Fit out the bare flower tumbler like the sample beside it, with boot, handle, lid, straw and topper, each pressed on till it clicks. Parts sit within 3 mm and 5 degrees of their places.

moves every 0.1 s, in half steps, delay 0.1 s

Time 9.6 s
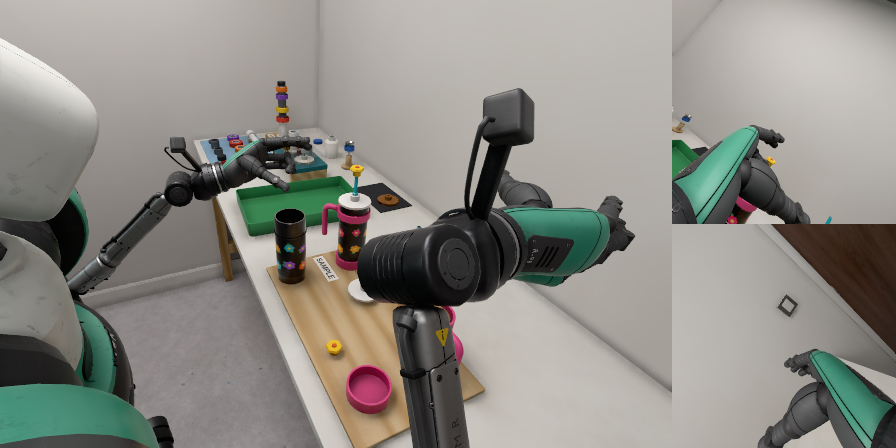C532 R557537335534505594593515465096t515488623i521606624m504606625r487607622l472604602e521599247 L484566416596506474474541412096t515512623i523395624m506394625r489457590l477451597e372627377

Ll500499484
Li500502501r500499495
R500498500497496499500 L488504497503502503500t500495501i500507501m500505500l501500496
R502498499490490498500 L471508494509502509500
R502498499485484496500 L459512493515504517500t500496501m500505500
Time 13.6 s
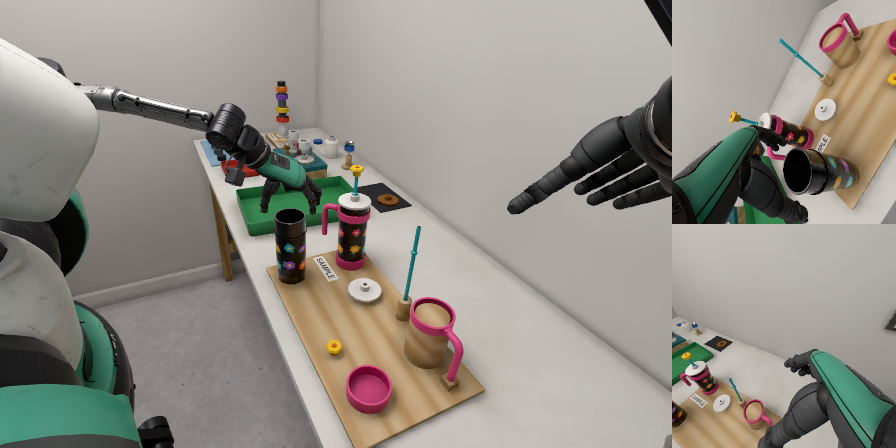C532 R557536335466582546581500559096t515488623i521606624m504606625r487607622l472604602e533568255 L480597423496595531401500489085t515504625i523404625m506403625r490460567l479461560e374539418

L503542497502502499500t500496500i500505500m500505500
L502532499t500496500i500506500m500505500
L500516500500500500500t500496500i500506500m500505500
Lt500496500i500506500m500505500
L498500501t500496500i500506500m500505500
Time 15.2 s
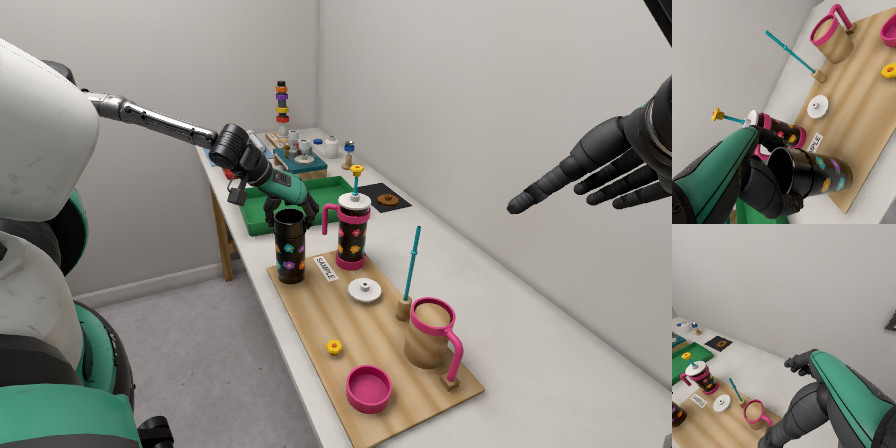C532 R557536335466582546581500559096t515488623i521606624m504606625r487607622l472604602e533568255 L481604423497595531401500490059t515492625i524417625m506418625r490460562l479460556e376540419

Le505470491
Lr500499497l500499498e509460487
Le510456484
L500490500e507464486
L500478500t505449484r499499498l500499498e498478490
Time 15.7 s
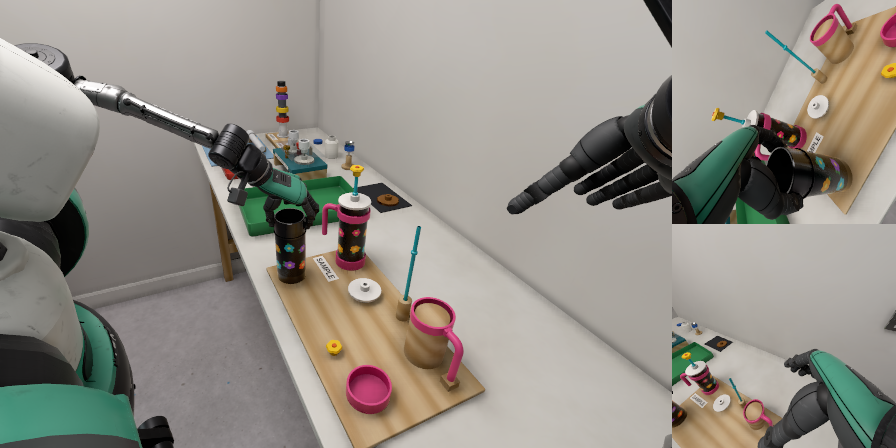C532 R557536335466582546581500559096t515488623i521606624m504606625r487607622l472604602e533568255 L481604423497595531401500490059t515492625i523417625m506418625r490459558l479460553e377532416

L491464500497504495500e472504493
L476458496495512489500
L464460493492518484500t504449484r500498499
L458470491490520483500
L462480489490522483500
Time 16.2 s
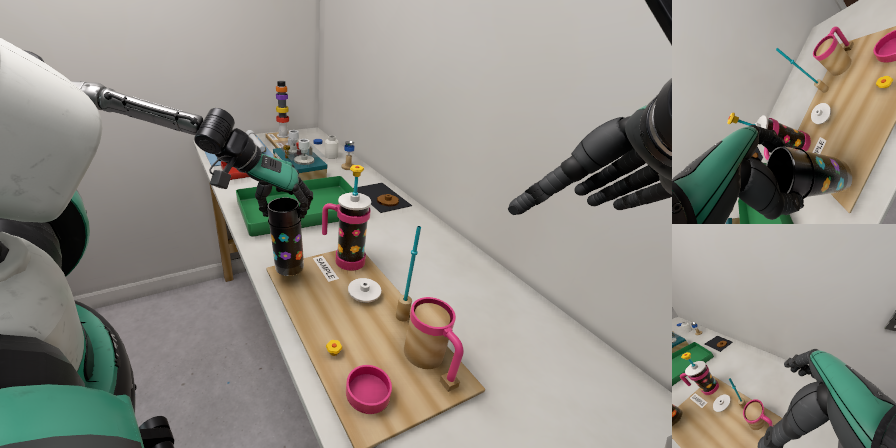C532 R558536335466582546581500559096t515488623i521606624m504606625r487607622l472604602e533568255 L477596422505596528400506497059t515492625i523417625m506418625r490458556l478459551e366539414

L469484490491520485500
L476488487491520486500e500692480
L476490487492518488500e506640471
L474488481493520485500
L472484473492524484500
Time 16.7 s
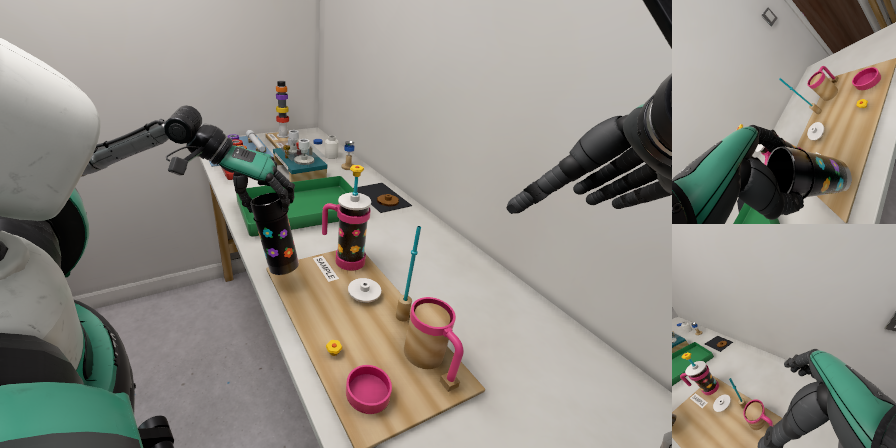C532 R557536336466582546581500559096t515488623i521606624m504606625r487607622l472604602e533568255 L469591419524595517403522514059t515492625i523417625m506418625r490457556l478459551e358584411

L494482454494524487500
L526484433500522496500
L541490432503516501500
L539494447503508503500
L535496457503506503500
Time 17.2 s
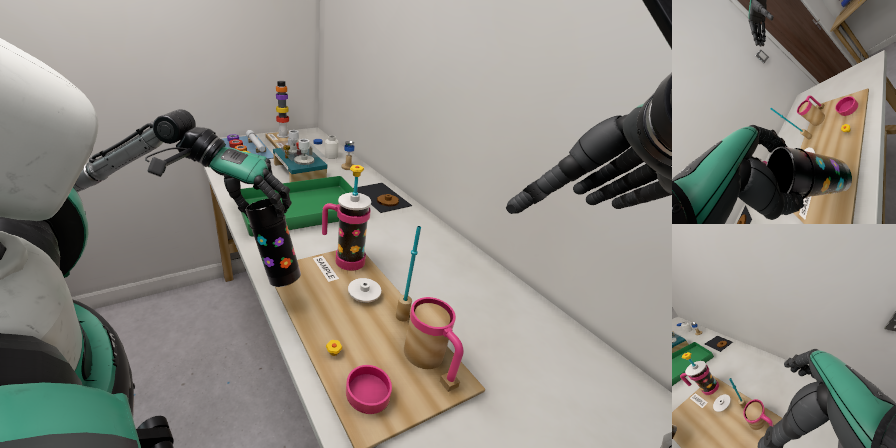C532 R557536335466582546581500559096t515488623i521606624m504606625r487607622l472604602e533568255 L471588405534593510410529533059t515492625i523417625m506418625r490457556l478459551e360588410

L532498461504504505500e523442531
L537498456504504505500e561502527
L547496445504506505500e597550523
L557496434507508506500
L565496426510508507500
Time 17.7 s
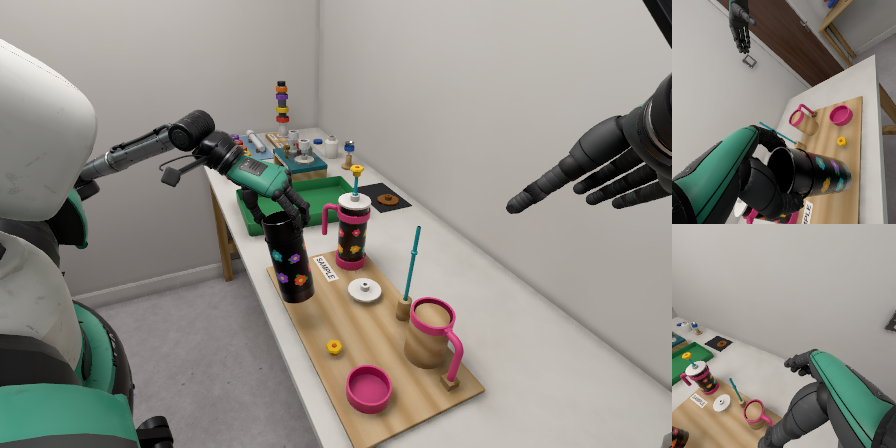C532 R557536335466582546581500559096t515488623i521606624m504606625r487607622l472604602e533568255 L481588393530595512411524538059t515492625i523417625m506418625r490457556l478459551e373583418

L568494418510508508500
L567494416510510508500
L568494418510510507500
L568496418510508507500
L568498418510508507500
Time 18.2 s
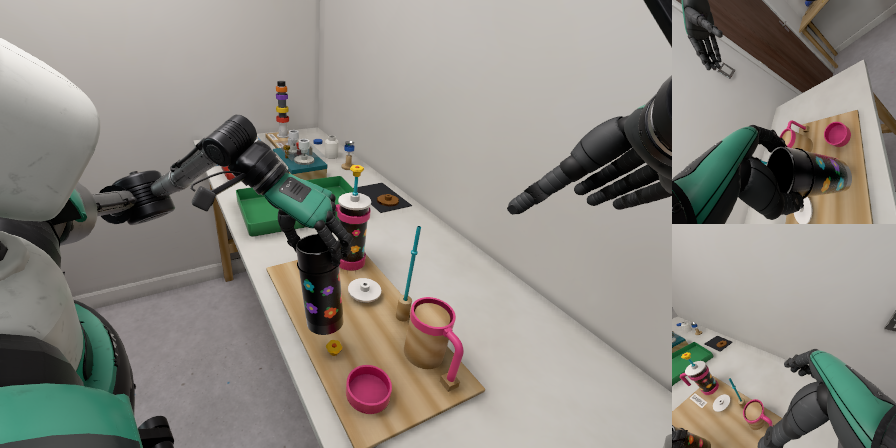C532 R558536335466582546581500559096t515488623i521606624m504606625r487607622l472604602e533568255 L499587373524595518413513547059t515492625i523417625m506418625r490457556l478459551e410589417

L568502418510510507500
L565504421510510507500
L560510426507508506500
L550516437506506504500
L531522462503504503500
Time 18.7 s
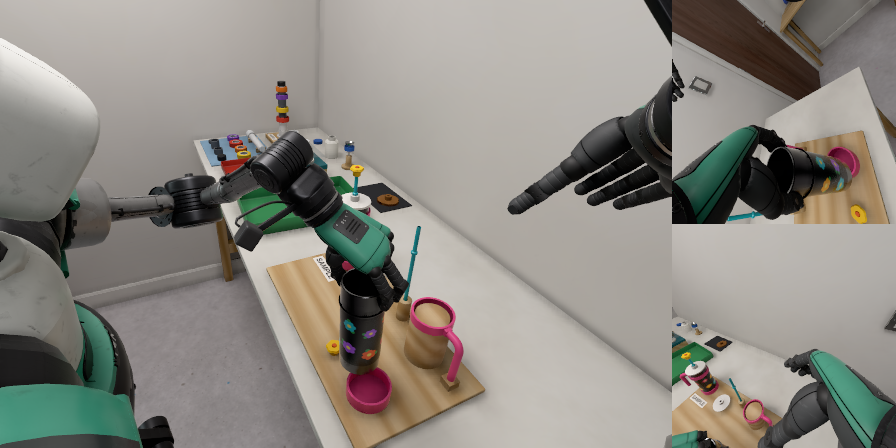C532 R558536335466582546581500559096t515488623i521606624m504606625r487607622l472604602e533568255 L517589351518595526416501554059t515492625i523417625m506418625r490457556l478459551e438585406

L512524488
L502516499t503449484
L498506501
hold
L500500500
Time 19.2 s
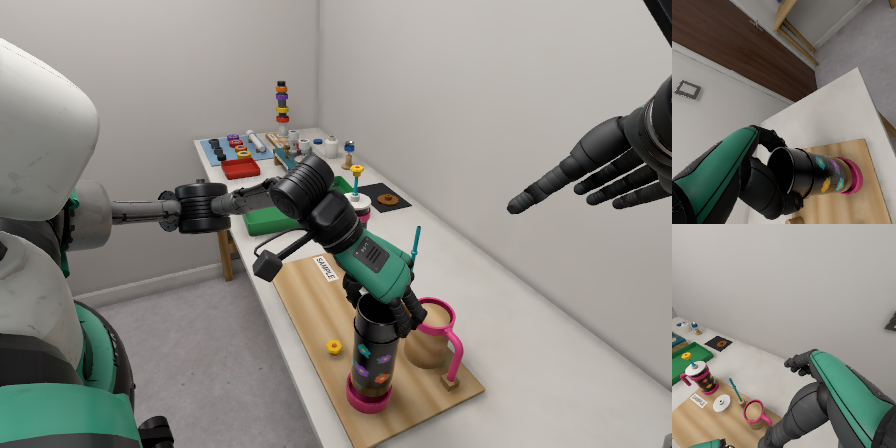C532 R557536336466582546581500559096t515488623i521606624m504606625r487607622l472604602e533568255 L521594346517595527417499556059t515492625i523417625m506418625r490457556l478459551e442585402

hold
hold
hold
L499502503
L499506503498502501500
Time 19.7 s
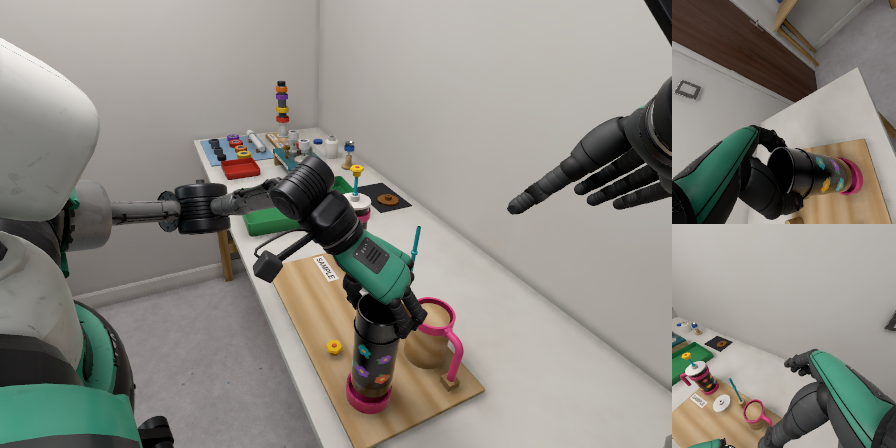C532 R557536335466582546581500559096t515488623i521606624m504606625r487607622l472604602e533568255 L521594346517595527417500556059t515492625i523417625m506418625r490457556l478459551e442586402

L499510503
L500508504498500501500
L500508504
L499508503498500501500
L499510498
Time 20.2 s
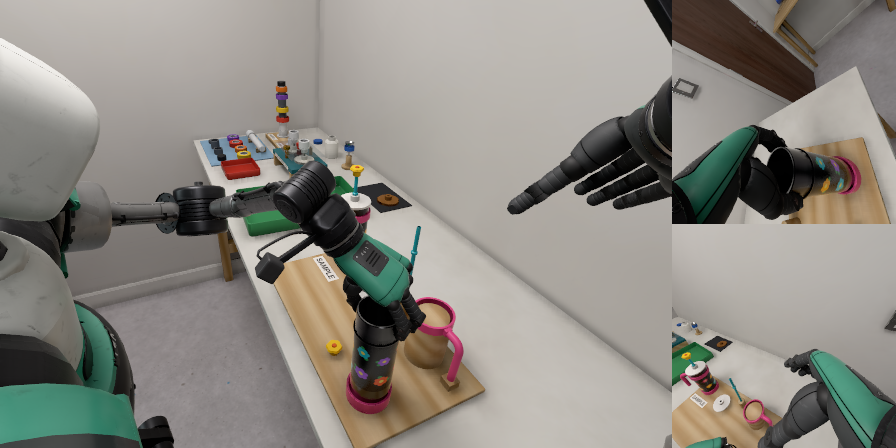C532 R557536335466582546581500559096t515488623i521606624m504606625r487607622l472604602e533568255 L521597348517595525417500556059t515492625i523417625m506418625r490457556l478459551e440587403

L499510498
L499508498
L500508500
L500508500
L498510501
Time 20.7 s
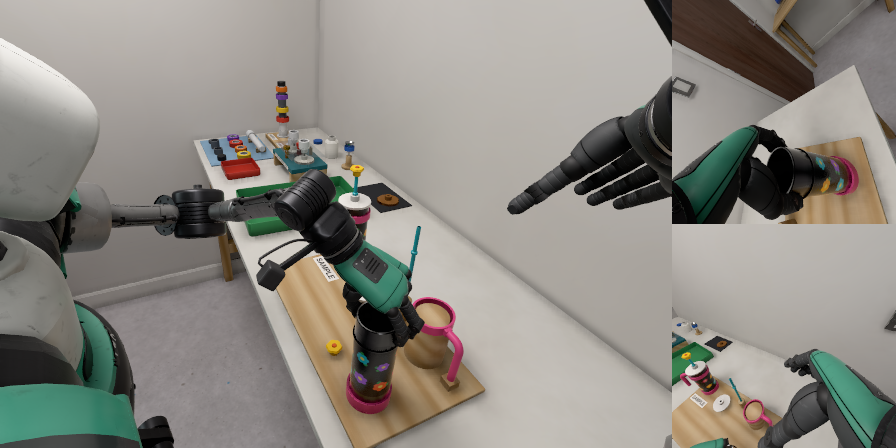C532 R557536335466582546581500559096t515488623i521606624m504606625r487607622l472604602e533568255 L521600347517595525417500556059t515492625i523417625m506418625r490457556l478459551e439589403

L498510501
L500508500
L499508498
L499508498
L497510499
